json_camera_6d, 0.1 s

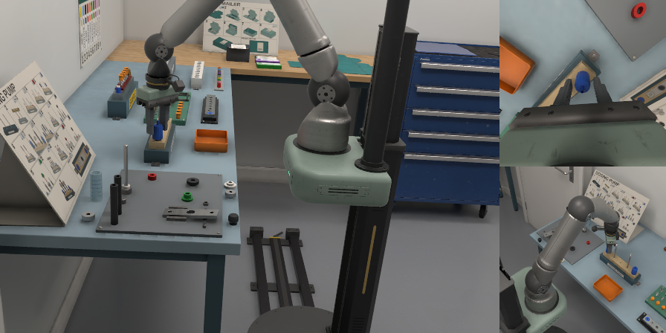R -258 -108 1597, -9 91 41, -63 27 -73, 41. Base. Camera 598, 7 -93 -37
{"arm": {"position": [-0.258, -0.108, 1.597], "rotation": [0.770, 0.325, -0.549, -0.632, 0.269, -0.727], "gripper": 0.041}, "base": [0.000, 0.000, 0.000]}

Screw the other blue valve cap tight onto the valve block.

{"arm": {"position": [-0.257, -0.108, 1.596], "rotation": [0.789, 0.284, -0.545, -0.610, 0.253, -0.751], "gripper": 0.041}, "base": [0.000, 0.000, 0.000]}
